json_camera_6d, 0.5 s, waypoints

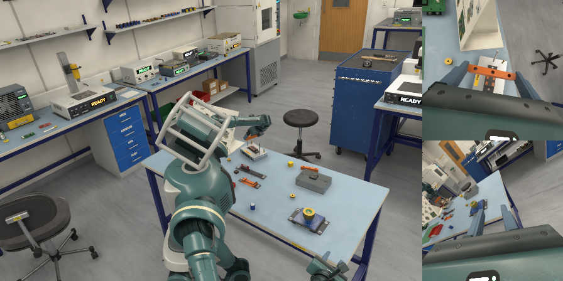R 421 409 1026, 57 -18 80, 75 51 -42, 36. L 262 -34 1915, -25 38 89, 87 -31 38, 99. Base. Camera 1883, -12 -86 -50
{"right": {"position": [0.421, 0.409, 1.026], "rotation": [0.340, -0.839, -0.425, 0.749, 0.515, -0.416], "gripper": 0.036}, "left": {"position": [0.262, -0.034, 1.915], "rotation": [-0.420, -0.872, 0.252, 0.872, -0.312, 0.377], "gripper": 0.099}, "base": [0.000, 0.000, 0.000]}

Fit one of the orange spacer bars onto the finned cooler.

{"right": {"position": [0.420, 0.409, 1.026], "rotation": [0.341, -0.839, -0.424, 0.750, 0.515, -0.415], "gripper": 0.036}, "left": {"position": [0.237, -0.061, 1.972], "rotation": [-0.426, -0.870, 0.251, 0.872, -0.319, 0.372], "gripper": 0.095}, "base": [0.000, 0.000, 0.000]}
